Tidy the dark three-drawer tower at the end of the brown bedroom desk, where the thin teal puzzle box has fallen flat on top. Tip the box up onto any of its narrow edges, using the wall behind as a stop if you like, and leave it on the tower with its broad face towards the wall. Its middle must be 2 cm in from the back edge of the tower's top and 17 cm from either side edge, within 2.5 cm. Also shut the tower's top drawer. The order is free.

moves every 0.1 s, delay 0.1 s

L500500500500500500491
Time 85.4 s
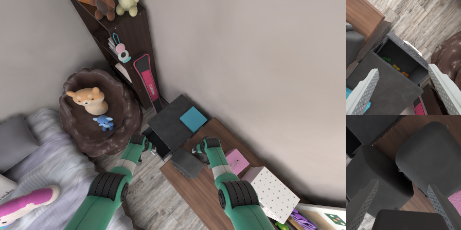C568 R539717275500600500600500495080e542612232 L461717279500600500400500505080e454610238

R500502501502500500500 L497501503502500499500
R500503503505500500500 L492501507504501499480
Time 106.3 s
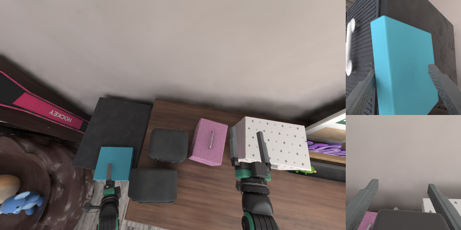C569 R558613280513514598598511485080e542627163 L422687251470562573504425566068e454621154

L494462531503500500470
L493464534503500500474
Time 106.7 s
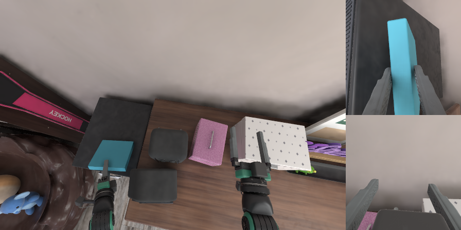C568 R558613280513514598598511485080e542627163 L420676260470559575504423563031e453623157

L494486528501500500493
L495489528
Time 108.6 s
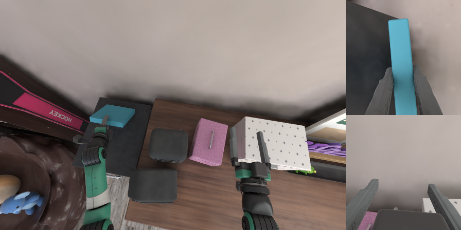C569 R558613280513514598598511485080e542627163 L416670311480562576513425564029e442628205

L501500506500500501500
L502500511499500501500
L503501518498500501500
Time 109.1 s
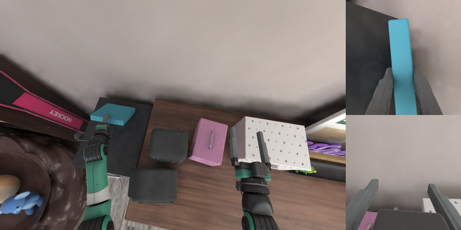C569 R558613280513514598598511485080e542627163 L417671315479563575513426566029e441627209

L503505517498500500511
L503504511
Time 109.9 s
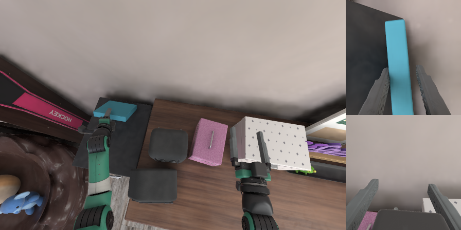C569 R558613280513514598598511485080e542627163 L418671321479564574513427567044e441624215

L504481521498500501500
L505480526497500501500
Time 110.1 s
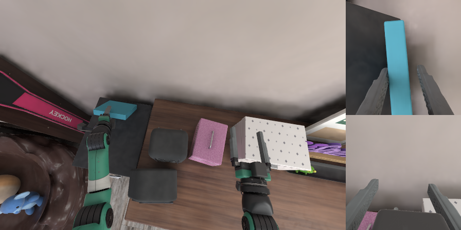C569 R558613280513514598598511485080e542627163 L418668324479565573514428568044e441623218

L506481529496500501504
L506484531496500501500
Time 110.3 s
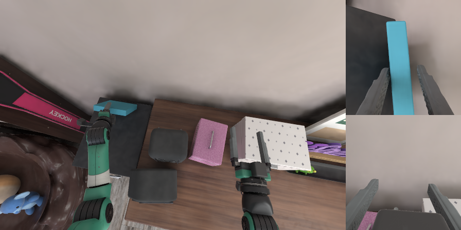C569 R558613280513514598598511485080e542627163 L419666328479566572514429569048e441621223

L506489532496500501500
L506493532
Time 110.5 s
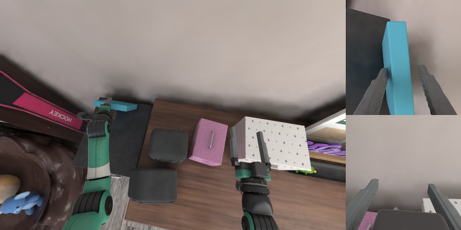C568 R558613280513514598598511485080e542627163 L420663332478567571514431571048e441618228

L506497530497500500506
L506502528497500500500
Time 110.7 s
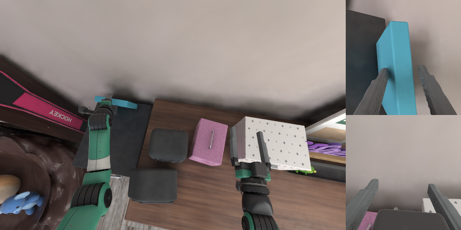C568 R558613280513514598598511485080e542627163 L421663337478568570515432572054e441614234

L505505526497500500504
L504507522
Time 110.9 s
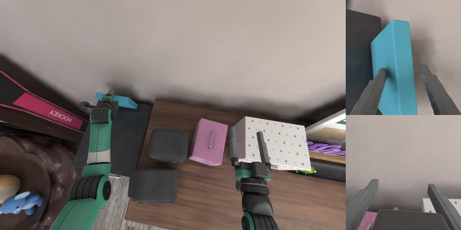C568 R558613280513514598598511485080e542627163 L422663341478570568515433573058e441610239

L504506518
L503505513499500500500
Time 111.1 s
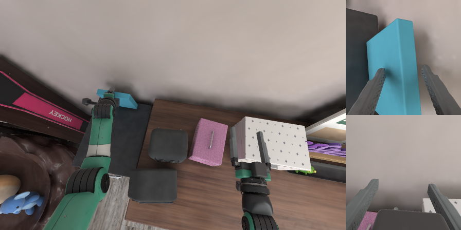C568 R558613280513514598598511485080e542627163 L422664344478570568515433573058e441606243

L502503508
hold
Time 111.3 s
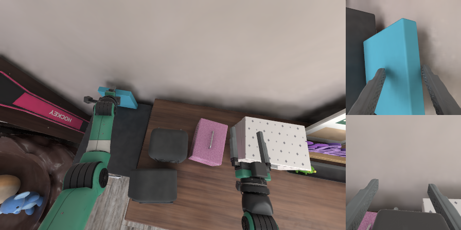C568 R558613280513514598598511485080e542627163 L423665346478570568515434574058e441603246

hold
hold
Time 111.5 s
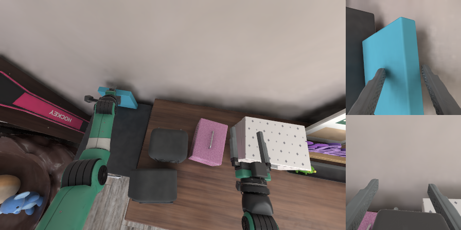C569 R558613280513514598598511485080e542627163 L423665346478571567515434574058e441602247

hold
hold
L500495500501500500513
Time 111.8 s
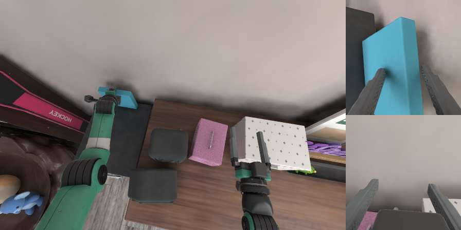C568 R558613280513514598598511485080e542627163 L423665346478571567515434574058e441602247

L500490499502500500519
L499485495505500499500
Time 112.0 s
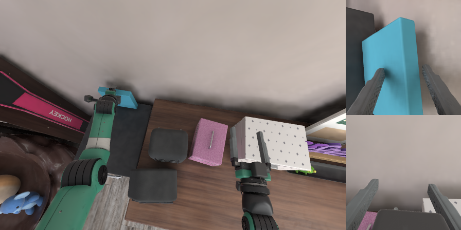C568 R558613280513514598598511485080e542627163 L423664346478570568515434573075e441603246

L498482490507500499505
L496481481510500498500
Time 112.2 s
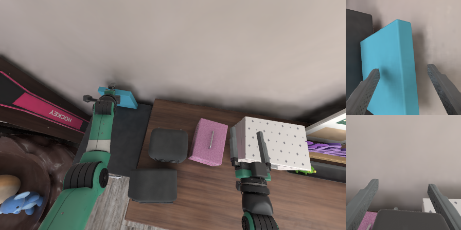C568 R558613280513514598598511485080e542627163 L423662346478568570514431571080e441606243

L495481472512500498500
L492487462513500498500
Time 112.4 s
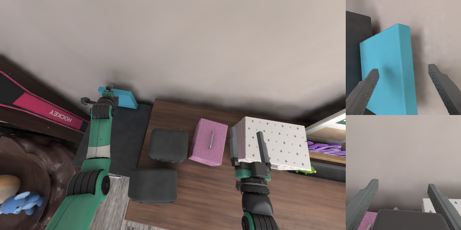C568 R558613280513514598598511485080e542627163 L422658341479563575513426566080e441612236

L489493454513500498500
L487499449513500498500
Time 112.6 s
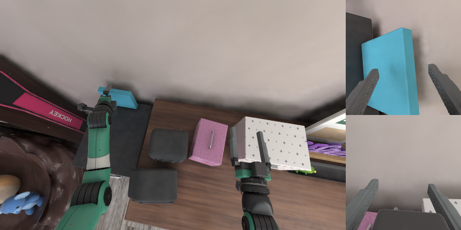C568 R558613280513514598598511485080e542627163 L420657336480560578512423562080e440619228

L488501449513500498500
L489503456511500498500
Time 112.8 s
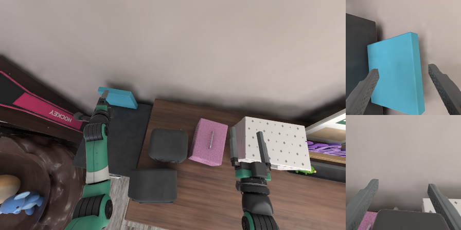C569 R558613280513514598598511485080e542627163 L418657326481553582511418556080e440623218

L492502466509500498500
L495501479506500499500
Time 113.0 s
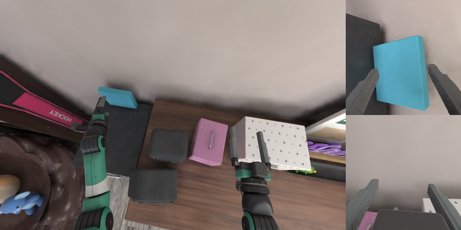C569 R558613280513514598598511485080e542627163 L417658322481551584511416553080e441626210

L497500489
hold
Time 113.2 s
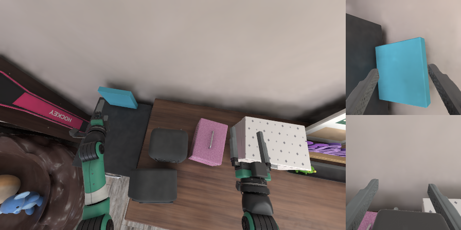C569 R558613280513514598598511485080e542627163 L416658320482548586510414551080e441627207

hold
hold
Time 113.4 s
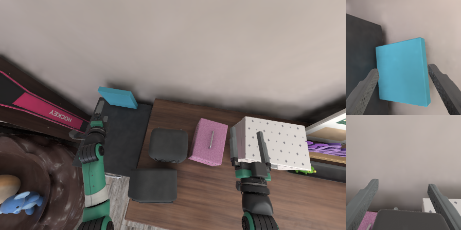C568 R558613280513514598598511485080e542627163 L416658319482548586510414550080e441627207

hold
hold
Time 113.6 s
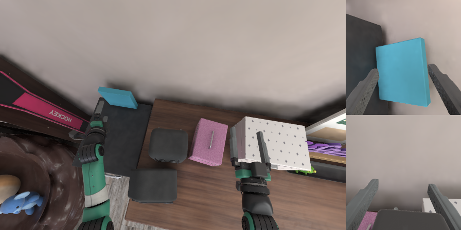C568 R558613280513514598598511485080e542627163 L416658319482548586510414550080e441627207

hold
hold
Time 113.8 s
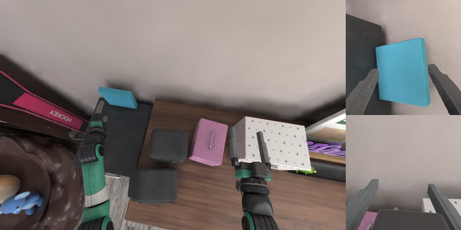C568 R558613280513514598598511485080e542627163 L416658319482548586510414550080e441627207

hold
hold
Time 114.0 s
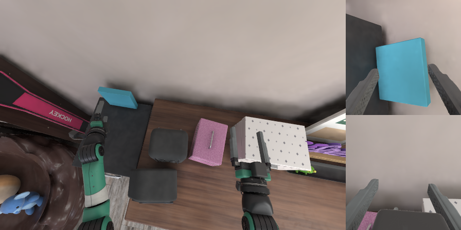C568 R558613280513514598598511485080e542627163 L416658319482548586510414550080e441627207

hold
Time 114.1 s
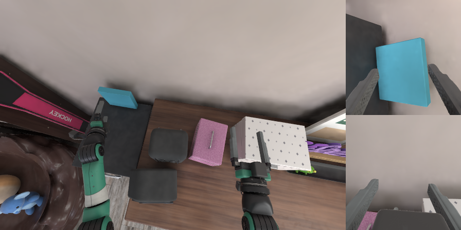C568 R558613280513514598598511485080e542627163 L416658319482548586510414550080e441627207

hold
hold
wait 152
done
